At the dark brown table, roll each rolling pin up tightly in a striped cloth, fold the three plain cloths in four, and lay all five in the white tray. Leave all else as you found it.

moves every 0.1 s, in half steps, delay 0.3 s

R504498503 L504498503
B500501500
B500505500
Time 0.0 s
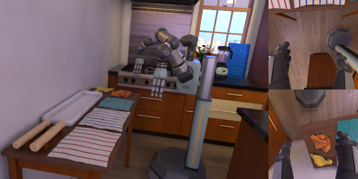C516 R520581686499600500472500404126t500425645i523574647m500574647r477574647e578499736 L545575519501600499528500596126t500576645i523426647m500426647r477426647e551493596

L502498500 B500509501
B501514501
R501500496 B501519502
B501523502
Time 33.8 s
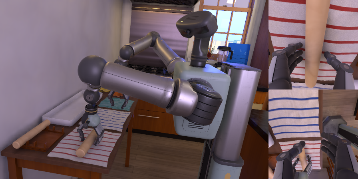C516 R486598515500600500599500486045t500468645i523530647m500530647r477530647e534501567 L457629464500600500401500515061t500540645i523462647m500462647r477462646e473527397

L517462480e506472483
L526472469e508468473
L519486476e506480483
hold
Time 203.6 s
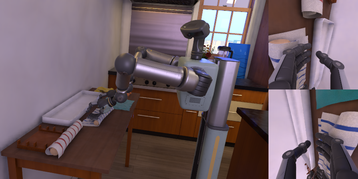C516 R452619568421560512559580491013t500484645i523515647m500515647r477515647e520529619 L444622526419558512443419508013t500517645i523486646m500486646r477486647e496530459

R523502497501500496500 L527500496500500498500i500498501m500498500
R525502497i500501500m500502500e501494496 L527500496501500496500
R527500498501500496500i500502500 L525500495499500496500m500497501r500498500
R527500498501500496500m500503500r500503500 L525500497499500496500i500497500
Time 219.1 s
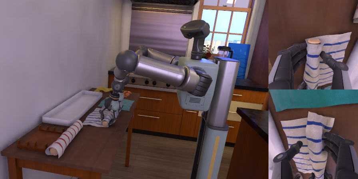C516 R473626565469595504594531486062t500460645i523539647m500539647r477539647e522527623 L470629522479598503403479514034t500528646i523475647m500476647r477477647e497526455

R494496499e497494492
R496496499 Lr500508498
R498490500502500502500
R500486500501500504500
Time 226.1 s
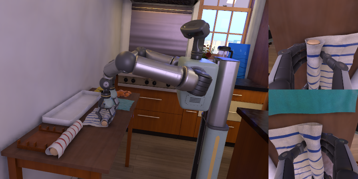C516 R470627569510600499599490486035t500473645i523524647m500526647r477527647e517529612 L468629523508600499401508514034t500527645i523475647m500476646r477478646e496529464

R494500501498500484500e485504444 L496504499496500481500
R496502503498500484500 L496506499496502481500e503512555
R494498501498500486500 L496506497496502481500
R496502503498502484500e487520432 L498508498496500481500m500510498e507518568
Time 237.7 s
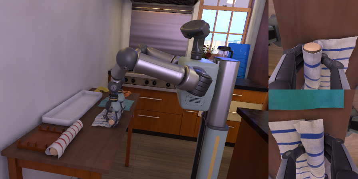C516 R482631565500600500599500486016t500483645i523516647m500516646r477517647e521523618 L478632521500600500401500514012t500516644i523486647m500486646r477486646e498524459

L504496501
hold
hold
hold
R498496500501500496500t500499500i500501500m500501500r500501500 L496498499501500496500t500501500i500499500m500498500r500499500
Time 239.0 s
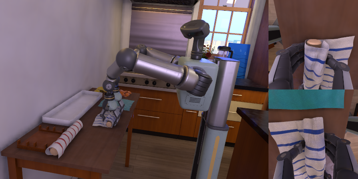C516 R480630565511599498598489486045t500468645i523530647m500531647r477531647e519524614 L476631521511599499402511514045t500532645i523469647m500470647r477470647e497525462

R496496501 L494498501499500496500
R498496502498500498500 L496498499
R498496502498500498500 L498498500500500498500
L498496500
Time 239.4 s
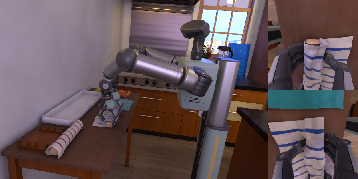C516 R478629565516599498598484486046t500467645i523531647m500531647r477531647e518525611 L474631522516599498402516514046t500533645i523469647m500469647r477469647e497525465

R498498500 L496496499
L498498500
hold
hold
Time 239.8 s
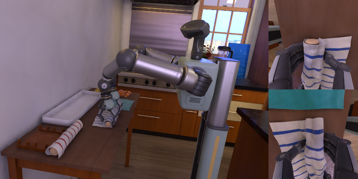C516 R478629565517599497598483486046t500467645i523531647m500531647r477531647e517525611 L473631522517598498403517514046t500533645i523469647m500469647r477469647e497525466

hold
hold
hold
hold
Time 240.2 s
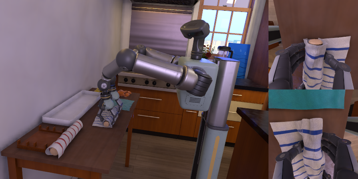C516 R477629565517599498598483486046t500467645i523531647m500531647r477531647e517525611 L473631522517598498403517514046t500533645i523469647m500469647r477469647e497526466

R500498500501500504500i500501500m500501500 L500498500499500504500i500499500m500499500r500499500
R498496500501500508500t500496500i500505500m500504500r500504500 L498496502501500508500t500504500i500496500m500495500r500496500
R498496500502500512500t500493500i500507500m500507500r500507500 L498494500502500514500t500507500i500493500m500493500r500493500
R500494500504500517500 L500492500502500516500
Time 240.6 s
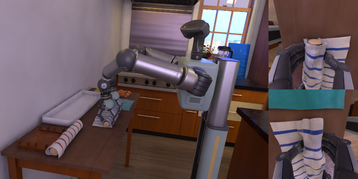C516 R477629565516599498598484486047t500467645i523531647m500531647r477531647e517525611 L472631522516599498402516514046t500533645i523469647m500469647r477469647e497525466

R502486498503500521500 L502486500503500521500
R504478499501500522500 L504478501505500523500
R504470497503500525500e516472516 L504472499505500525500
R504466497504500527500 L504468499502500527500
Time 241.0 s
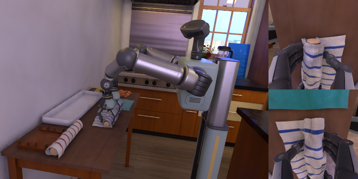C516 R476628565504600500599496486058t500461645i523537647m500537647r477538647e519523614 L471629522504600499401504514058t500539645i523463647m500463647r477463647e498523462

R506468497504500527500 L506466499502500527500
R506472497503500525500 L508470499503500525500
R504482499502500514500 L504482501502500514500
L502494500501500506500
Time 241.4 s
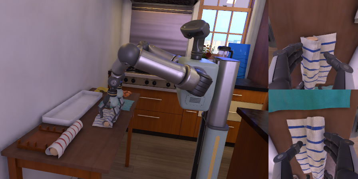C516 R477621565484599503598516486060t500460645i523538647m500538647r477538647e523516619 L472623522484599502402484514059t500539645i523462647m500463647r477462647e500518456

hold
hold
hold
hold
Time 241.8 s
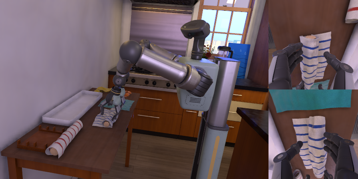C516 R477619565478597503596523486060t500460645i523538647m500538647r477538647e525515620 L472621522477597503404477514059t500540645i523462647m500463647r477462647e500516455

R506490499502500512500t500503500i500496500m500496500r500496500 L504490499502500512500t500497500i500504500m500504500r500504500
R506484499503500525500t500507500i500493500m500493500r500493500 L504482499505500525500t500493500i500507500m500507500r500507500
R508484499504500531500t500510500i500490500m500490500r500490500 L506482499504500529500t500490500i500510500m500510500r500510500
R506486501504500531500t500512500i500489500m500489500r500489500 L506486499504500529500t500488500i500511500m500511500r500511500e505486511
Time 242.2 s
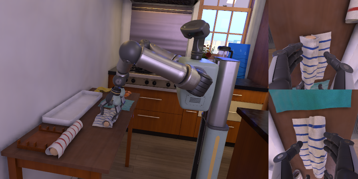C516 R477618565474597504596526486059t500461645i523537647m500537647r477538647e525514620 L472620522474596504405474514059t500539645i523463647m500463647r477463647e501516454

R502492500504500529500t500512500i500488500m500488500r500488500 L504492501504500529500t500488500i500512500m500512500r500512500
R502496500504500527500t500512500i500488500m500488500r500488500 L502496500502500527500t500488500i500512500m500512500r500512500
R502498498505500525500t500512500i500493500m500493500r500489500 L502498500503500525500t500488500i500506500m500506500r500507500
R504498499503500523500t500504499i500497499m500497499r500497499 L504498499503500525500t500495500i500506500m500506500r500506500
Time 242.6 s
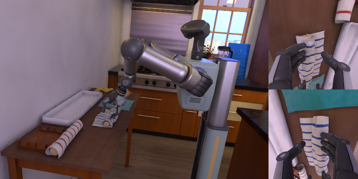C516 R477615565453588507587547487036t500472645i523525647m500525647r477526647e526512620 L472617522453588507413453513036t500528645i523475647m500475647r477474647e502513455

R504500501503500521500t500501500i500498500m500498500r500498500e489502474 L506502499503500521500t500495500i500504500m500504500r500504500
R504502501504500519500t500502500i500496500m500496500r500498500 L506502501504500519500t500497499i500504499m500503499r500503499
R504504499502500516500t500503500i500499500m500499500r500498500 L502504498502500516500t500499500i500502500m500502500r500502500
R504504501502500514500t500509497i500496498m500496498r500495498 L502504498502500514500t500498499i500502499m500502499r500502499
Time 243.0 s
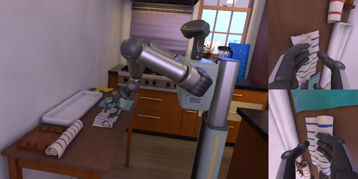C516 R477615565439579509578562489021t500480645i523518646m500518646r477518646e524512615 L472617522439579509422438511018t500519645i523483647m500483647r477483647e501513460

R502504500502500512500t500502500i500499500m500498500r500499500 L504504501502500512500t500493498i500504499m500504499r500504499
R502504498503500510500t500503500i500498500m500498500r500498500 L504504501501500510500t500499500i500501500m500501500r500501500
R502504498t500506498i500496499m500496499r500496499 L502504500t500496499i500502500m500502500r500502500
R502502500t500499500i500500501m500500501r500499500 L502504500t500502502i500498501m500498501r500498501
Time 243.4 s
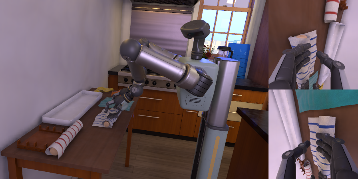C516 R477616565430571510570570490012t500485643i523515646m500515646r477514646e521514610 L472618522430571511430430510013t500516644i523486646m500486646r477486646e500515466

R502502500t500498501r500501500 Lt500502501
R502502500t500496502i500502501m500502501r500503501 L504502501
Li500499500
hold
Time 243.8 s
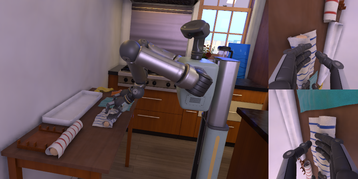C516 R477617565429569510569572490011t500486644i523514647m500514647r477513646e520515608 L472619522429569510431428510012t500515645i523486647m500486647r477486647e500516468

R504500499
hold
hold
R502504500 L502506498
R502512500 L502512500
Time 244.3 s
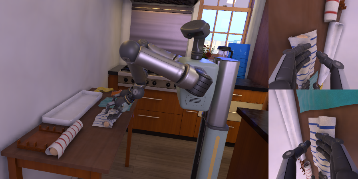C516 R477618565429569510569572490014t500484645i523515647m500515647r477515647e520515608 L472619522429569510431428510013t500516645i523485647m500485647r477485647e500516468

R502514500 L500514500
R500510500 L500510500
R492504501500500502500 L494504501502500502500
R484500502499500504500 L486500502501500504500
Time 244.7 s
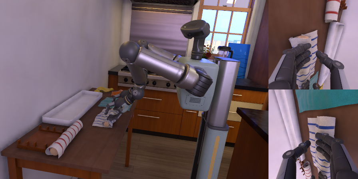C516 R477619565429569510569572490014t500484645i523515647m500515647r477515647e519517608 L472621522429569511431428510013t500516645i523485647m500485647r477485647e499518469

R477500503501500504500 L480500501
R477500503501500504500 L477500503499500504500i500498501r500499500e500502500
R477498503501500504500r500502501 L477500503501500504500m500498500
R479498503499500506500m500502500 L477498503501500504500i500497501
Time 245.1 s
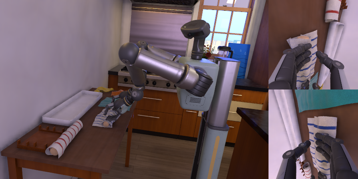C516 R474620565428568510567573490013t500484645i523514646m500514646r477514646e519518609 L469622522427568511433427510012t500516645i523487646m500486646r477486647e499519468

R480500501499500506500r500503501 L478500501501500506500r500498500
R479500503501500504500e499514510 L479500503i500496501m500497501
R477500503501500504500m500502501e498522516 L479502503501500504500
R475502503501500504500e500524518 L477502503501500506500i500495501m500496501r500498501e494522487
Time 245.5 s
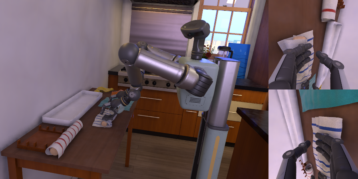C516 R469620566425565511565576490013t500484645i523514646m500514646r477514646e519519610 L464621523425566511435425509012t500516645i523487646m500486646r477486646e499519467

R475504503501500504500i500502500r500504501 L477504503e492528483
R477506503501500506500m500503501 L477506503501500504500m500496501e492530481
R477506503501500506500i500503501r500505501e499518510 L477506503501500506500r500497501
R477508505501500506500i500504501e500526516 L477506503i500495501m500495501
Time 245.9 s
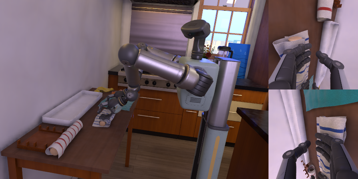C516 R464619566423563511563578491012t500484645i523513646m500513646r477513646e519522613 L459621524423563511438422509012t500516645i523486646m500486646r477486646e498522464

R479508505r500506502e500528518 L479506503501500504500m500495502
R479508503501500504500i500505502m500504502e500528516 L479506503501500506500i500494502r500496501
R479506503501500506500e499518508 L479506503501500506500e496516497
R479506503501498506500m500504501 L479506503501500506500e495522491
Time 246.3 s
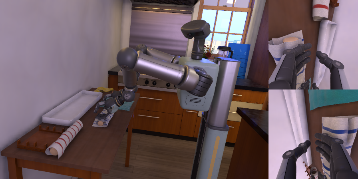C516 R459619567421560512559580491012t500484645i523513646m500513646r477513646e519526616 L453621524421560512440420509013t500516645i523486646m500486646r477486646e497524463

R479506503501498506500i500504501r500505501 L479506503i500496501m500496501e495522491
R479506503501500506500 L479506503501500504500e495524489
R481506504r500504500 L479504503501500506500i500497500m500497500e497518494
R479504503501500506500m500502500e501520510 L479504503501500506500i500498500
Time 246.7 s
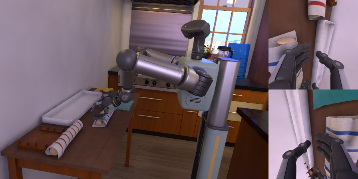C516 R453619568419557512557582492014t500484645i523515647m500516647r477515647e519528617 L448621525419557512443418508014t500516645i523484647m500484647r477484647e497527461

R479504503i500502500r500503500e502524514 L479504503501500506500m500498500
R481504504501498506500e500522512 L481504504501500506500i500499500m500499500r500500501
R490504503m500500499r500502500e499510504 L490504503r500501500
R498506502i500500499r500501500e498506500
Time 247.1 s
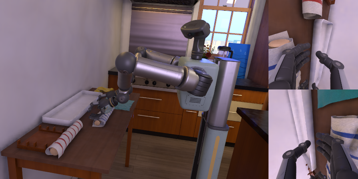C516 R448619569417555512554584492016t500484645i523517647m500517647r477517647e519531619 L443621526417555512446416508015t500516645i523483647m500483647r477483647e496529460

Li500500499m500500499
Ri500500499 Lr500501499
Rm500501500r500501500
R504502501i500500501m500500501 L502502500i500499500m500499500
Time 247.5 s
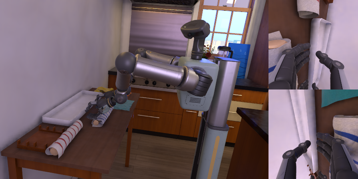C516 R446619569416554512553584492015t500484645i523516647m500516646r477517647e519532620 L441621526416553512447416508015t500516645i523483647m500483647r477484647e496529461

R502492500i500500501r500500499 L502492500i500499501m500499501
R504484499500500502500 L506482499
R513478496500500498500m500499500r500499500 L514478498500500498500m500500501
R523478495501500494500 L523478497499500494500i500501500m500501500
R531484494499500490500 L529484496497500490500
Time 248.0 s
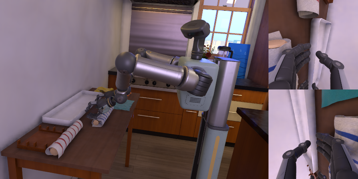C516 R446619569416554512553584492015t500484645i523516647m500516647r477516646e520531620 L441620526416554512447416508015t500516645i523484647m500484647r477485646e496528460

R535492497498500488500r500499500 L535492497498500488500
R535496497498502486500 L537498495498500486500
R537498495498502486500 L537498495498500486500
R535498493498500486500 L535498495498500488500
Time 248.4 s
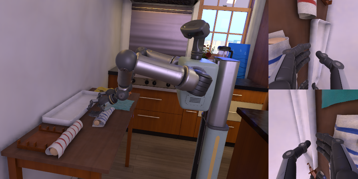C516 R451615568420558511558581492014t500484645i523516647m500515647r477516647e521529622 L446617526420559512442419509014t500516645i523484647m500484647r477485646e497525458

R529500496500500488500 L531502496500500488500
R523504497499500492500 L522506499499500492500
R517510496499500496500 L516510498499500494500
R508516499 L508514499
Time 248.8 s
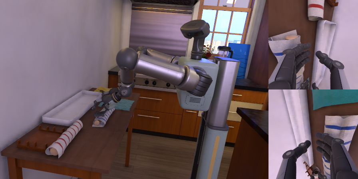C516 R458615567427567511566574490014t500484645i523516647m500515647r477515647e521527622 L453617524426567511434425510014t500516645i523485647m500484647r477485646e498524457

R502516498500500498500 L502516500
R502514498e497506496 L502516500
R500512500500500500500e497506496 L500512500
R492504501499500504500e498508500 L492504501500500502500
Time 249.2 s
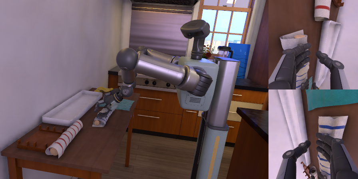C516 R461618567429569510568572490014t500484645i523516647m500515647r477515647e521529622 L456620524429570511431428510014t500516645i523485647m500484647r477485646e497525457

R483502504501500504500m500501500e500508502 L484500502499500504500
R479502505501500504500i500501500e498508500 L479500503501500506500
R477502503501500504500m500502500r500502501e500508502 L479500503r500500501
R479502503501500504500e500508502 L480500501501500504500i500498500
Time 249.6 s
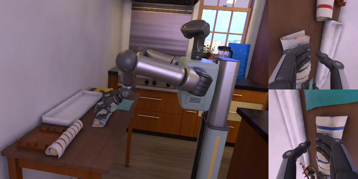C516 R459620567428568510568573490013t500484645i523514647m500514646r477514646e521529621 L454622524428569510432427510013t500516645i523486646m500486646r477485646e497527458

R479502505499500506500i500502500m500503501r500503501e500506502 L478500501501500506500r500499501
R477502505499500506500r500504501 L477500503i500497501m500498501
R477504503501500504500i500503501m500504501 L477500503499500504500i500496501
R479504503501500504500r500504501 L478502501501500506500m500497500e499500506
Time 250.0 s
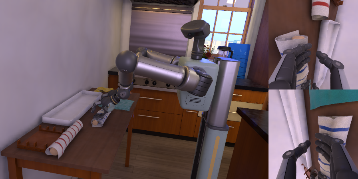C516 R454619568426566511566575491012t500484645i523513646m500513646r477513646e521530622 L449621525426566511435425509012t500516645i523487646m500486646r477486647e497528457

R479504503501500506500i500504501m500504501 L480502501501500506500i500496501m500497500e499500506
R479504505501500506500i500504501m500504501r500505501 L479502503r500498500
R479504505501500504500m500504501 L479504503501500504500i500496501m500496501
R481504504501500504500m500504501r500504501 L480502501501500506500r500498500
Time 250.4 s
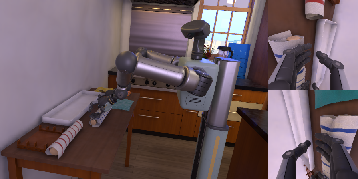C516 R449619568424564511563577491013t500484645i523514646m500514646r477514646e520530621 L444621526423563511437423509012t500516645i523486646m500487646r477486647e497527458

R481504504501500506500i500503501 L480502501501500506500i500496501
R481504504501500506500r500503501 L479502503501500506500
R479504503501500506500 L481502504i500497501
R479504505501498506500 L482502502499500504500i500498501m500498501
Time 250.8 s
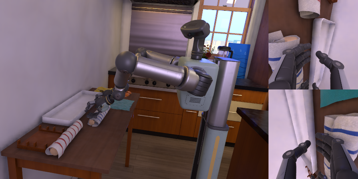C516 R444619569422561512560579491014t500484645i523516647m500516647r477516647e520531621 L439621527421561512440421509014t500516645i523485646m500485646r477485647e497528458

R479504505i500501501 L480502501501500506500r500501500
R479502505501500504500m500501501r500501501 L479502503501500506500
R484502502501500506500i500499500 L482500502501500504500i500499500m500499500e496516497
R492500501 L492500501i500501500e497516496
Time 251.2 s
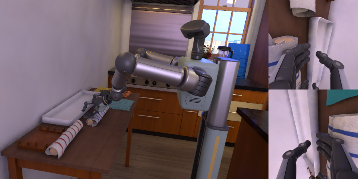C516 R439619570419558512557581492015t500484645i523517647m500516647r477517647e520532621 L434621527420558512442419509015t500516645i523483647m500484647r477484647e496530459

Ri500498499m500499500r500499500 Lm500500499
Rm500499499r500499499 Lm500501500
Rr500499499
R502496500i500499499r500499499 L502496498
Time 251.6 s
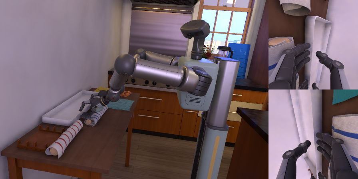C516 R436620571418556512556583492016t500484645i523516647m500517648r477517648e519533620 L431622528418557512444418508015t500516645i523484647m500484647r477485647e496531459

R502488498 L502488498i500500499
R504480499500500500500 L504480501
R510478497500500498500m500499500 L512476500500500498500
R519480496499500494500 L521478497499500496500m500501500
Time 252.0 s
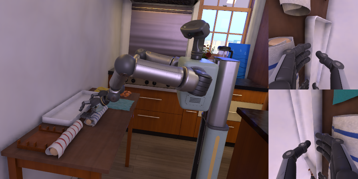C516 R436619571418556512555583492014t500484645i523515646m500516647r477515647e520533620 L431621528418557512444418508014t500516645i523484647m500484647r477485647e496531458

R527488496497500490500i500501501 L527488496499500492500
R531494496499500490500 L531494496499500490500
R533496496499500490500 L533496496498500488500
R535498495498500488500 L533498494498500488500
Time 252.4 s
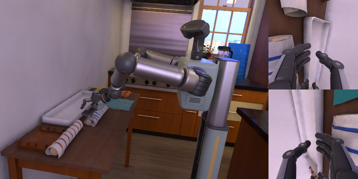C516 R439616570421560511559580492014t500484645i523514646m500515647r477515647e521530622 L435617527421560512441420508014t500516645i523485646m500485647r477485647e497528456

R533498494498502488500e501490496 L533498496497500490500
R529500496499502490500 L529500496497500492500
R521504497501500492500 L523506497499500492500
R514510498 L512510498
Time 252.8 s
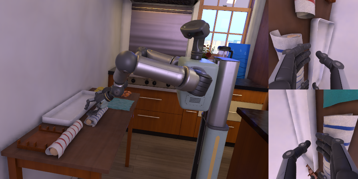C516 R446615569426566511566575490014t500484645i523515647m500515647r477515647e521528622 L442617526426566511434425510013t500516645i523485646m500485647r477485647e497527455

R508516499500500498500 L508514499
R504516501 L504516501
R502514500 L502516502
R500512500 L500512500
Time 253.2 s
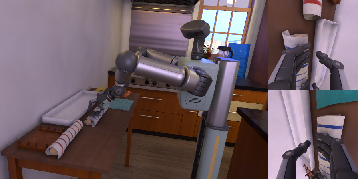C516 R449618569429569511569572490014t500484645i523515647m500515647r477515647e521529622 L445619526428569511432428510013t500516645i523485646m500485647r477485647e497528455

R494506499500500502500 L496504499e499500504
R490502501499500504500m500501500 L490500501500500502500i500500501m500499500
R488500502499500504500 L488500502501500504500
R488500502501500504500i500502500 L488500500501500506500
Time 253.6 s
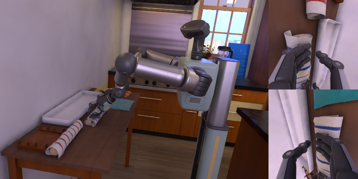C516 R449620569428569511568572490012t500484645i523514646m500514646r477513646e521530622 L444622526428569511432428510013t500516645i523485646m500486647r477485647e497529456

R488500500501500506500m500502501r500503501 L488498500
R488500500m500503501 L488498500501500504500r500499500
R488500502499500504500 L488498502501500506500i500498500m500498500
R488500502501500506500i500502501 L488498500
